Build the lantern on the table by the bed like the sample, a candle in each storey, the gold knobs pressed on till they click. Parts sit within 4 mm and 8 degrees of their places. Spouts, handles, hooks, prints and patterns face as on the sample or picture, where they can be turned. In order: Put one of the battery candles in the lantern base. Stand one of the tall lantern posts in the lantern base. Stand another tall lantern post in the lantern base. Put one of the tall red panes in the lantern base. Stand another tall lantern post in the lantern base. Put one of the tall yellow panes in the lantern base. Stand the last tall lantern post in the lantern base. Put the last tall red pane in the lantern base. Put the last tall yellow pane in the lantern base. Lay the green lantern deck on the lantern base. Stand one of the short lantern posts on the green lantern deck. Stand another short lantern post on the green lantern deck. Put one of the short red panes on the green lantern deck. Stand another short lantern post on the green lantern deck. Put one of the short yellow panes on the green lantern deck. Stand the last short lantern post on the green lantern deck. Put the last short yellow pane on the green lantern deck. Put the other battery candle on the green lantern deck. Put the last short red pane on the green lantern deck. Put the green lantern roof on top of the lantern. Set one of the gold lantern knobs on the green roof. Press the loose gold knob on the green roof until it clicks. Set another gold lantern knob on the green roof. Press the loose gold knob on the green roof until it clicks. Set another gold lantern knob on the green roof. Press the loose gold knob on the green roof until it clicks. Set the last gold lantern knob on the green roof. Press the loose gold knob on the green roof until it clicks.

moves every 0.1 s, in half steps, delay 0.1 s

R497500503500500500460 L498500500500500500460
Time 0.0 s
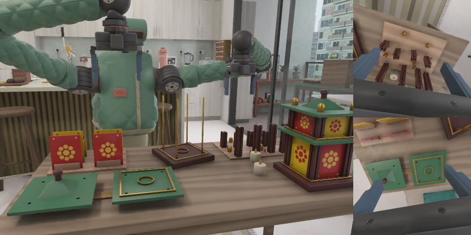C513 R459514435500600500597500526110e337479463 L570534517500600500597500526110e625503628

R497504503500504500460 L497502488500496500460
R495508505500512500460 L498504468500490500460
R492516508500522500460 L497510439500484500460
R488520511500530500460 L497514414500476500473e488436421
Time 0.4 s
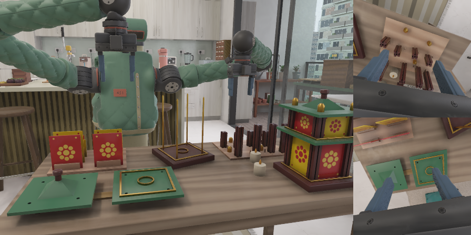C513 R459515436500600500598500518062e336479464 L570535510500600500595500532062e625498622

R486522512500536500460 L497514398500472498500e484432405
R487524514500540498479 L497514391500468498500e478430396
R487524514500540498500 L497516391498468500500e475442395
R487524516500540500500 L498516387498468500500e470446392
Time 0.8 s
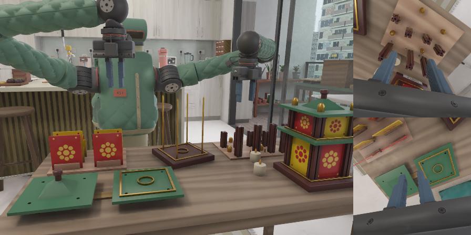C513 R457520438500600500600500490020e333479465 L569538488500600501585500552053e621485603

R487522516500540500500 L498518387498468499500e467456389
R487524516500538500500 L496518389498468499500e468472391
R487524516500540500500 L498516387498468499500e471496386
R487524514500540500500 L497516385498468499500
